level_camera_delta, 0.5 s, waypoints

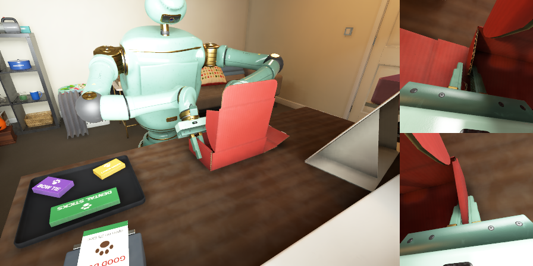R 6 378 591, 29 79 -54, -88 -1 -48, 9. L 202 383 690, 29 80 -53, -88 0 -48, 17. Base. Camera 404, 0 45 89, 100 0 0

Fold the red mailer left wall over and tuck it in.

R500511499498500499491 L488440524500500499510 B500500500
